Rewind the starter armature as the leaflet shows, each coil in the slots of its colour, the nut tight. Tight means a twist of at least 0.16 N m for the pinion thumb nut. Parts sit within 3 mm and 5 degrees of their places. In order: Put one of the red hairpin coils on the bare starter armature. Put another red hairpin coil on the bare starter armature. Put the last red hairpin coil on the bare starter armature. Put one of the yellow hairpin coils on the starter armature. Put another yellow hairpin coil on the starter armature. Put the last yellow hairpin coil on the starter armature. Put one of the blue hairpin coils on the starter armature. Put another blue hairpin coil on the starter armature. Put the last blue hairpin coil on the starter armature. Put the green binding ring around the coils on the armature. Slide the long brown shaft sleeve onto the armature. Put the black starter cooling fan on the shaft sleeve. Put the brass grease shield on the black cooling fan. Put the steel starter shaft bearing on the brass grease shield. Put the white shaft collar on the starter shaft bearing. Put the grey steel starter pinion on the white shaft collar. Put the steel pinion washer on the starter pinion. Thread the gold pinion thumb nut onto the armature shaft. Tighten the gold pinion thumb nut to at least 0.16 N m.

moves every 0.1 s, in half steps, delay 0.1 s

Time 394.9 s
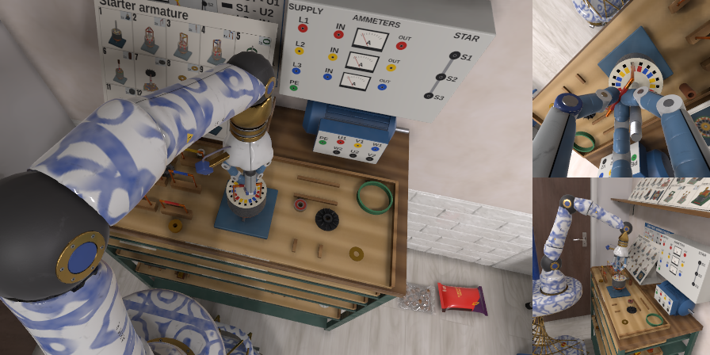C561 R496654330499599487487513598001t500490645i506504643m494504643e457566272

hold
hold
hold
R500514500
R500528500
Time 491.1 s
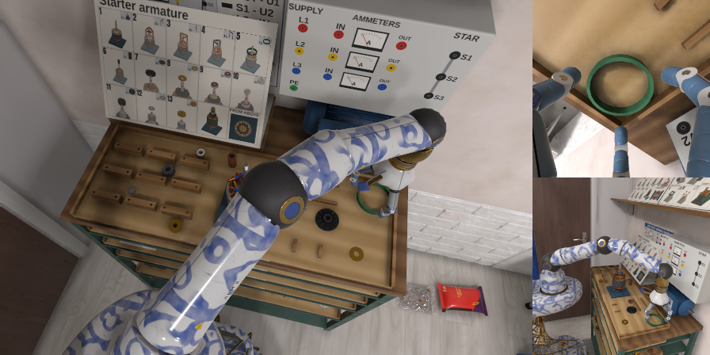C561 R575689343500600500496500600097t500444646i549528647m451528646e505611303

R501524502
R500518500
R500512500
hold
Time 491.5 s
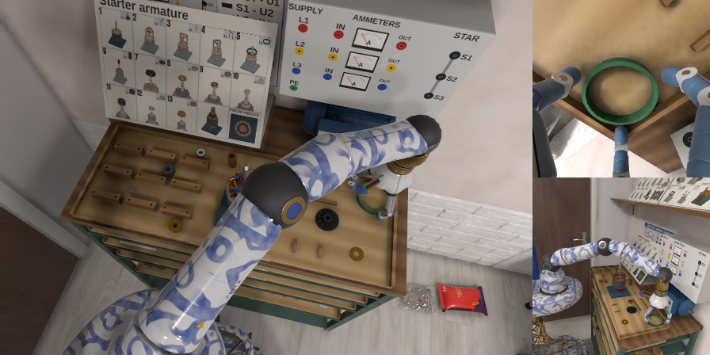C561 R575692343500600500496500600097t500444646i549528647m451528646e506613303

hold
Rt500504500i498499500m503498500
Rt500506500i496498500m505497500
Ri496498500
Rt500503500i496498500m505497500
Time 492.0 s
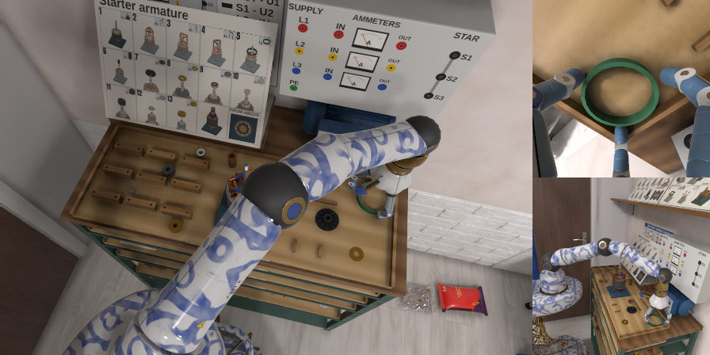C561 R575692343500600500496500600089t500449646i546527647m455526646e506613303

Rt500504500i496498500m504497500
Rt500504500i496498500m504497500
Rt500499500i496497500m500500501
Rt500504500i495497500m505497500
Rt500513498i484491497m517490497
Rt500523496i474485494m527484493
Rt500525495i471484492m530483491
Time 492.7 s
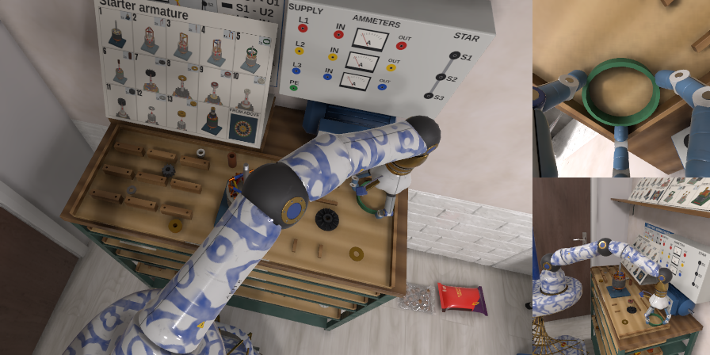C561 R575692343500600500496500600080t500452646i541524646m459524646e506613303

Rt500524495
hold
Ri472483492m529482491
hold
R500496500
R498478499
R493456498
R472430495
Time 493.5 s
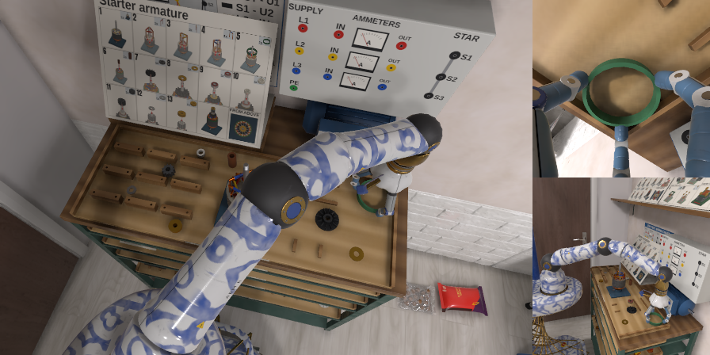C561 R575688343500600500496500600079t500452646i541524646m459524646e505611303

R447414496
R426404495e429420490
R417406491
R411408491
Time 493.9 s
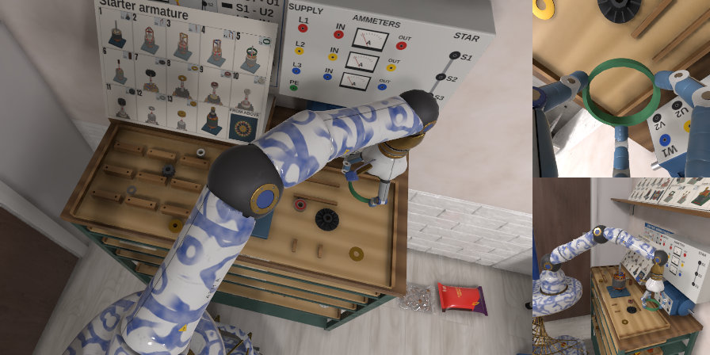C561 R561670342501600501496499600079t500452646i541524646m459524646e491594300

R408410489
R404412490
R402416489
R400418490
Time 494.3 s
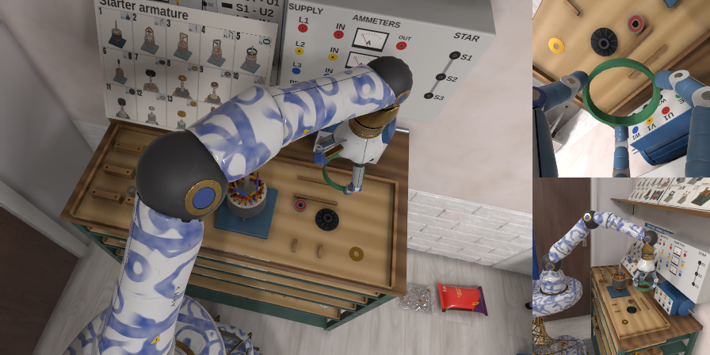C561 R542651340501600501497499600079t500452646i541524646m459524646e476579291

R400422490
R396426489
R389434488
R385446487
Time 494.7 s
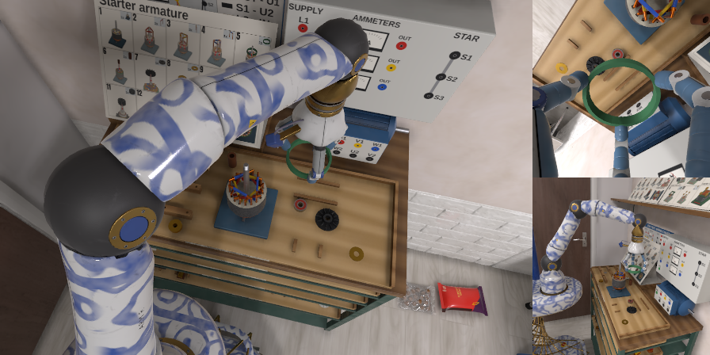C561 R520636337501600501497499600079t500452646i541524646m459524646e464569278

R383466488
R395512487
R414556490
R447586496
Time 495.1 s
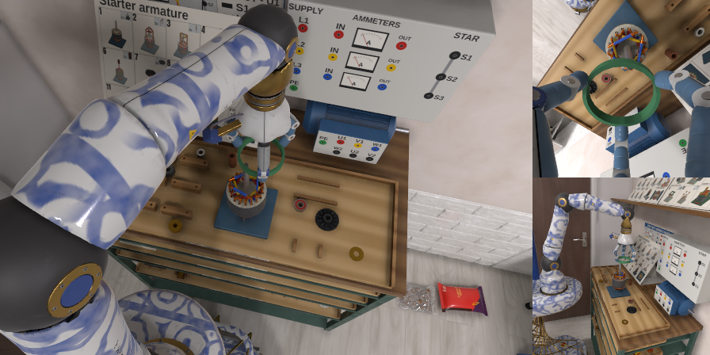C561 R499638335500600501497499600079t500452646i541524646m459524646e458564265

R477592498e488504516
R494576500
R498552499500498500500i472484492m528481491
R499526498
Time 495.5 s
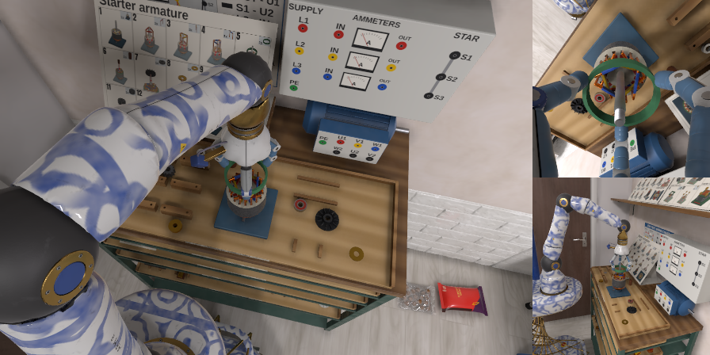C561 R495655335500600500496500600079t500452646i541524646m459524646e457565269

R500508500
hold
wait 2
R502504499
R502508499
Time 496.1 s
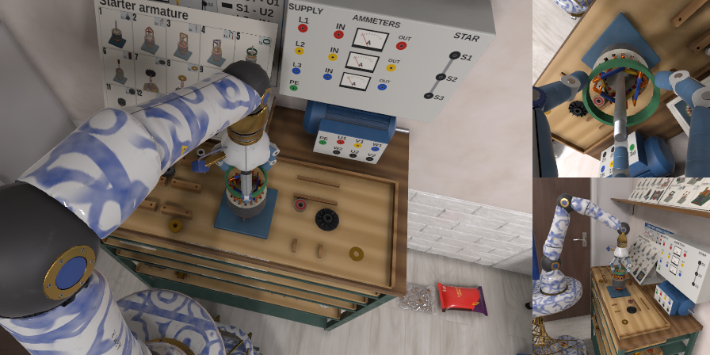C561 R496656335500600500496500600079t500452646i541524646m459524646e456565269

R502510499
R502510501
R502510501499500502500
R501506504495500503500
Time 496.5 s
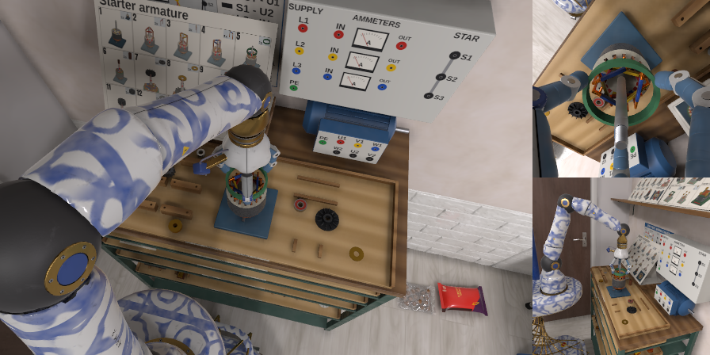C561 R496658335500600500496500600079t500452646i541524646m459524646e457566271

R499502502493500504500
R496500501
R498500499499500498500
R497500497500500494500
